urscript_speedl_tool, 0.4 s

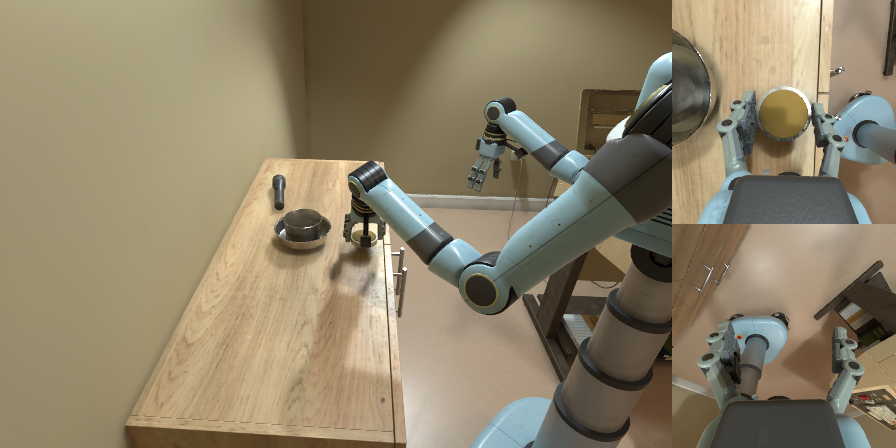R 470 583 1194, 0 100 0, 75 0 66, 104. L 76 591 910, 3 89 46, 100 1 -9, 66. Camera 1482, 0 52 85, 100 -1 0

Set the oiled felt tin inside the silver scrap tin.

speedl(in_tool([0.000, 0.000, 0.000, 0.00, 0.00, 0.00]), a=5) # right
rq_move(0) # right
speedl(in_tool([0.078, -0.071, -0.130, 0.10, -0.29, 0.15]), a=5) # left
rq_move(118) # left
